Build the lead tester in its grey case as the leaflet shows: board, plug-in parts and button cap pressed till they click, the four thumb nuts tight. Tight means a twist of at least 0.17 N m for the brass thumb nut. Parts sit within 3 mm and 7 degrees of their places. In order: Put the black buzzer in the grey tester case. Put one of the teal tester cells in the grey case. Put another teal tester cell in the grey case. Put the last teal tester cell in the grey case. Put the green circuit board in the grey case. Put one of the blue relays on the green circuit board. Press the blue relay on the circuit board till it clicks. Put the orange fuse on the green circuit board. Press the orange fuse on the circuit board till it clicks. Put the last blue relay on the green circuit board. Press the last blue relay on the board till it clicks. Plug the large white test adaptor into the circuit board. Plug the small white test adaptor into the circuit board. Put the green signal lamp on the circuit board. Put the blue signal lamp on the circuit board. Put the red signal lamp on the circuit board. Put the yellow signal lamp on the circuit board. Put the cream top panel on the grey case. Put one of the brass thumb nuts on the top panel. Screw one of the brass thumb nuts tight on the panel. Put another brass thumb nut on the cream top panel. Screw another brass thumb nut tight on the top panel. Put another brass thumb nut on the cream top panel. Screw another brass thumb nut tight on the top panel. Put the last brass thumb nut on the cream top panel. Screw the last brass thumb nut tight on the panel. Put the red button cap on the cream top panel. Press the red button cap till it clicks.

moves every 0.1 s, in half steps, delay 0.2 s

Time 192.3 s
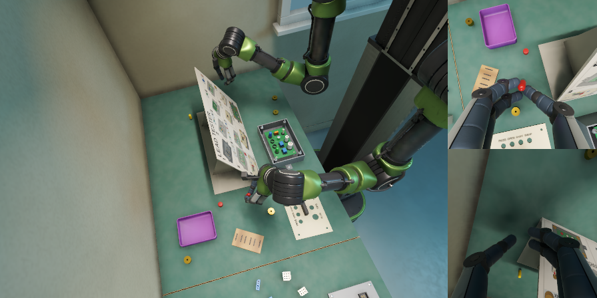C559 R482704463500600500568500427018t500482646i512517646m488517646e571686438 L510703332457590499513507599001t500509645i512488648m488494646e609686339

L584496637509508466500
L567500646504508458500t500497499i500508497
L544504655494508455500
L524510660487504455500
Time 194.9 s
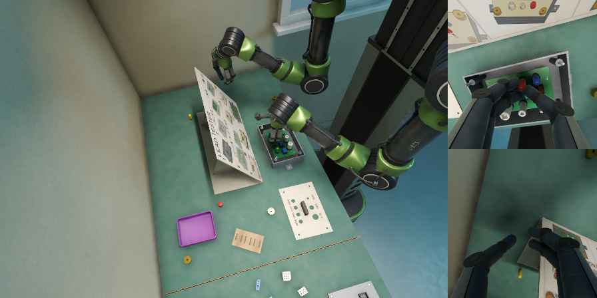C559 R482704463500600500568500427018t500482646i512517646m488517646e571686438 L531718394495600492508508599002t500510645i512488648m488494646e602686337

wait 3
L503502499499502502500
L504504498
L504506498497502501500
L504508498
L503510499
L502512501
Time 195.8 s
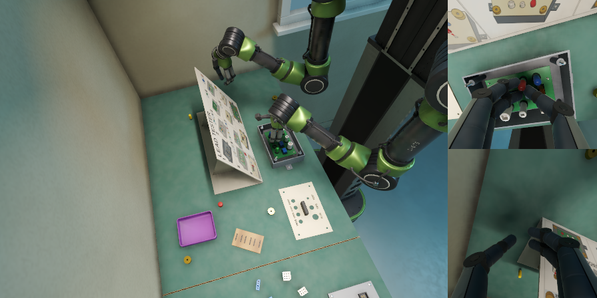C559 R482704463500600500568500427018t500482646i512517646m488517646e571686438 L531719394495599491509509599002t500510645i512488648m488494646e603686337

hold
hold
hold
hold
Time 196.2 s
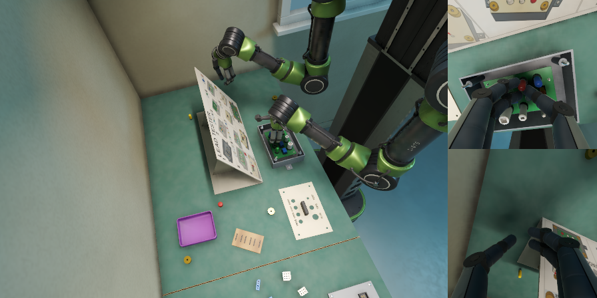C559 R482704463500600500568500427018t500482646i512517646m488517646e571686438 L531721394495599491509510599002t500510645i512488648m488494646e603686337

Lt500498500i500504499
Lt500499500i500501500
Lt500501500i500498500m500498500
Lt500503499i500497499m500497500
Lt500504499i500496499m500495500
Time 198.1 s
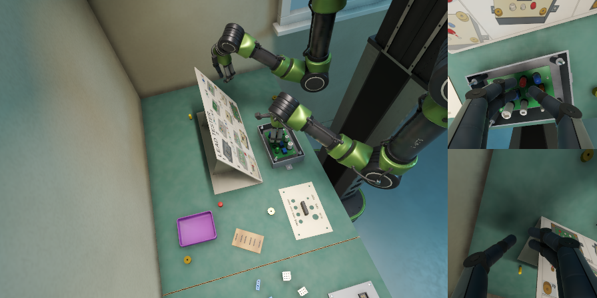C559 R482698463500600500568500427018t500482646i512517646m488517646e570680438 L531715394495599491509510599018t500518645i512483647m488484647e603681337

R503440499e495448501 L502440501e500448500
R503446499e497448501 L502446501e500448500
R501446498e497448501 L503448499e500448500
R501448498e500448500 L501450498e503448499
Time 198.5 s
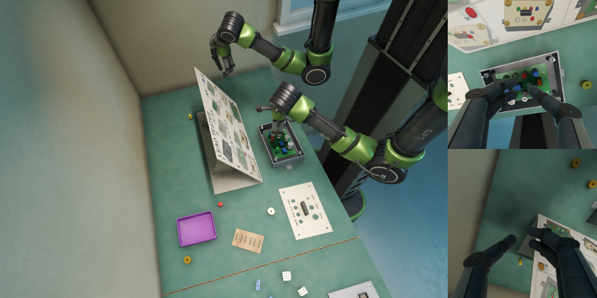C559 R482688463500600500569500427018t500482646i512517646m488517646e570671438 L531705394495599491509510599018t500518645i512483647m488484647e602672337

R503448499e500448500 L503450499e503448499
R502448501e500448500 L503448499e501448498
R502446501e498448499 L503446499e501448498
R503446499e497448501 L503446499e500448500
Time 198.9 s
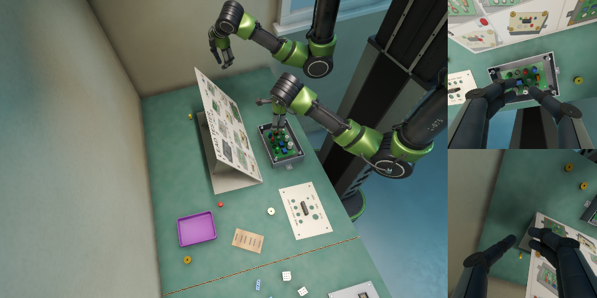C559 R482679463500600500568500427018t500482646i512517646m488517646e570662438 L531696394495599491509510599018t500518645i512483647m488484647e603663337

R503448499e500448500 L502448501e500448500
R503446499e500448500 L502448501e500448500
R503446499e500448500 L503448499e501448498
R503448499e500448500 L501448498e501448498
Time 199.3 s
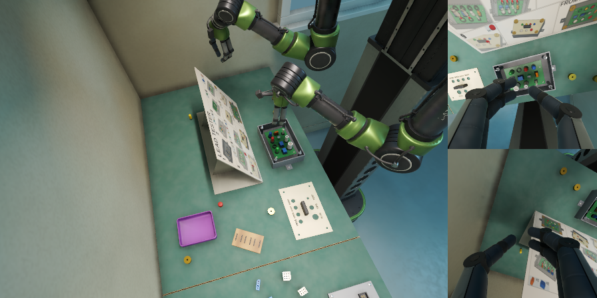C559 R482670463500600500569500427018t500482646i512517646m488517646e570653438 L531687394495599491509510599018t500518645i512483647m488484647e602654337

R503450499e500448500 L501450498e503448499
R503454499e503448499 L503454499e503448499
R503460499e505448499 L503462499e504448498
R503472499e505462499 L503474499e504462498
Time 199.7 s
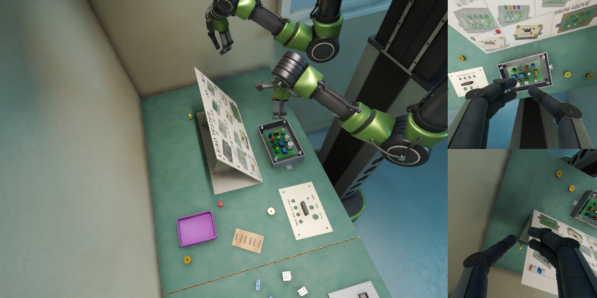C559 R482661463500600500568500427018t500482646i512517646m488517646e570644438 L531678394495599491509510599018t500518645i512483647m488484647e602645337

hold
hold
hold
hold
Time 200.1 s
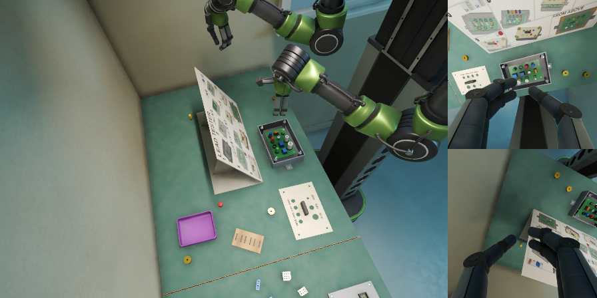C559 R482658463500600500568500427018t500482646i512517646m488517646e571639438 L531675393495599491509510599018t500518645i512483647m488484647e603640337

R504498498
R503498495 B500498500
R505498491 B499496500
R504498489 B499495500
R505500487 B499493500
R508498482 B499491500
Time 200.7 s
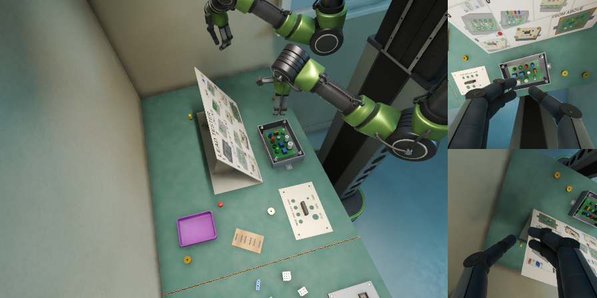C559 R482658463500600500569500427018t500482646i512517646m488517646e571639439 L531675395495599491509510599018t500518645i512483647m488484647e603640338

R509498477 B498490500
R508498475 B498489500
R508498470 B498488500
R509498468 B498487500
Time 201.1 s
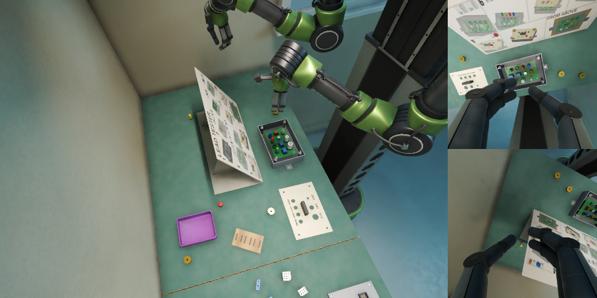C559 R482658463500600500568500427018t500482646i512517646m488517646e571639443 L530675399495599491509510599018t500518645i512483647m488484647e602640342

R510498467 B497486500
R511498465 B497484500
R512500463 B497484500
R512500463 B498483500
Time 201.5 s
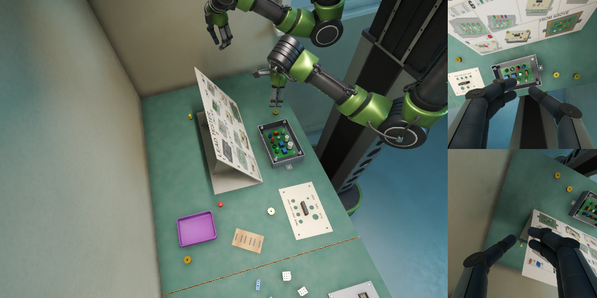C559 R482658463500600501568501427018t500482646i512517646m488517646e572639450 L528675404495599491509510599018t500518645i512483647m488484647e600640348

R510500459 B498483500
R511498458 B497483500
R511498458 B497483500
R513498459 B497483500
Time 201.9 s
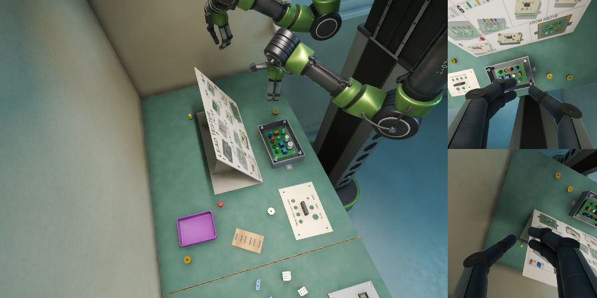C559 R481658463500600501568500427018t500482646i512517646m488517646e571639459 L527675412495599491509510599018t500518645i512483647m488484647e599640355

R512498460 B497484499
R511498462 B497484499
R511498462 B498485500
R509498464 B498485500
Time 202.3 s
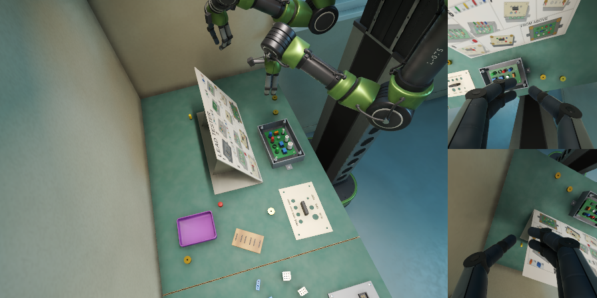C559 R482658464500600501568500427018t500482646i512517646m488517646e570639468 L525675419495599491509510599018t500518645i512483647m488484647e597640362

R509500466 B498487500
R509498468 B498487500
R510498471 B498489500
R510498476 B498490500
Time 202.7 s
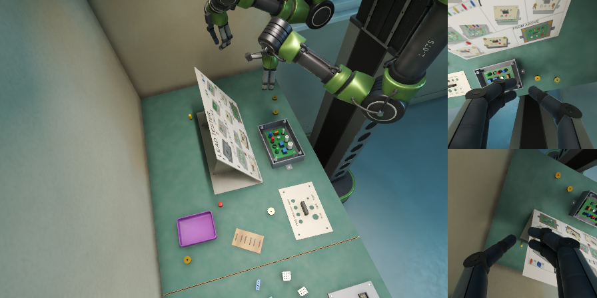C559 R481658463500600501568500427018t500482646i512517646m488517646e568639475 L524675424495599491509510599018t500518645i512483647m488484647e596640367

R509498477 B498492500
R507498481 B499493500
R505498484 B499494500
R504500489 B499496500
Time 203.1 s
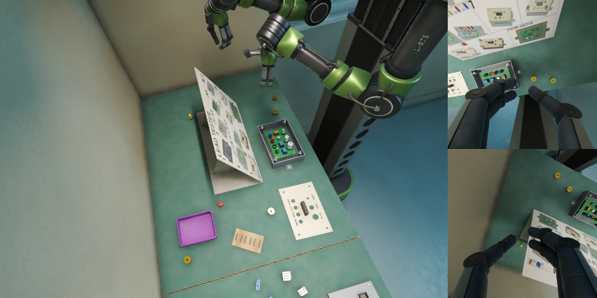C559 R482658463500600500568500427018t500482646i512517646m488517646e566639479 L523675428495599491509510599018t500518645i512483647m488484647e595640371

R504500493
hold
hold
hold
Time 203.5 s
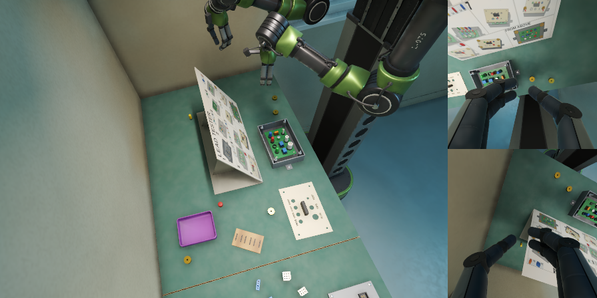C559 R482658463500600500568500427018t500482646i512517646m488517646e566639480 L523675429495599491509510599018t500518645i512483647m488484647e595640372

hold
hold
R483498497490518506500 L497490482500492500500t500504500i500497500m500496500
R466496491479536513500 L492476458502484501500t500505500i500495500m500494500
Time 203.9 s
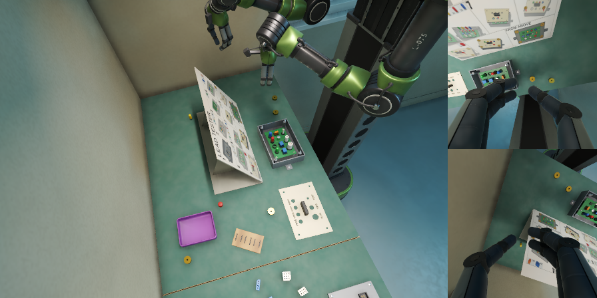C559 R482658463500600500568500427018t500482646i512517646m488517646e566639480 L523675429495599491509510599018t500518645i512483647m488484647e595640372

R435492488466560522500 L484458421503466502500
R415488487458576529500 L477446392505450503500
R397484491454588531500 L472436373508434502500
R387484495453592533500 L469432366508424502500
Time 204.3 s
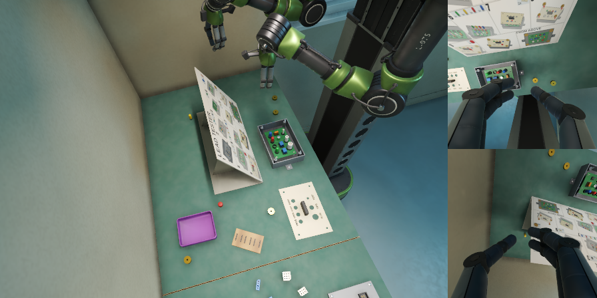C559 R472657461487598485544492411018t500482646i512517646m488517646e560640477 L520669418496600492492508599028t500523645i512478647m488478647e598640371

R381486498453592533500 L470430365506418501500
R377492500454592531500 L470430365506414501500
R377502496452594527500 L470430365504414500500
R380514488450594522500 L470430365504416500500
